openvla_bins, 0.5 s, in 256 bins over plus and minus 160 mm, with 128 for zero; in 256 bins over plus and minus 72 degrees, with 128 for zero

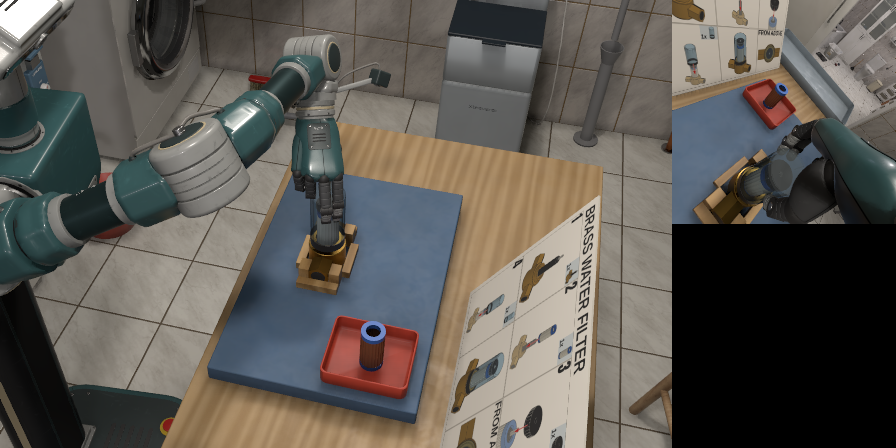R -12 -36 1306, -1 71 71, 10 71 -70, 50, tips 15 14 124, 24 79 125, 7 80 125, -10 42 57, -22 42 51. Camera 1061, 1 -71 -70

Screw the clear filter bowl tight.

128 127 127 127 153 153 141 127 113 130 129 136 129 128 135 129 129 127 129 128 128 128
